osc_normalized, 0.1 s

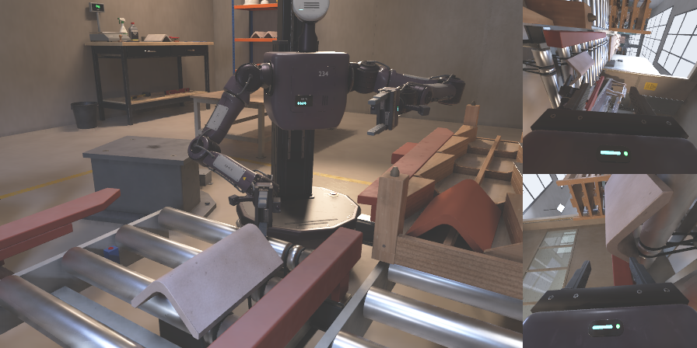R 647 -291 502, 97 -25 0, 0 0 -100, 72. L 538 33 724, 62 -77 -13, 8 -9 99, 74. Camera 1549 -483 919, -93 19 -31, 20 98 0

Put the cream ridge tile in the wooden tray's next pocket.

[0.000, 0.000, 0.000, 0.000, 0.000, 0.000, -0.30, -0.001, -0.139, -0.035, -0.010, -0.010, -0.001, -0.34]
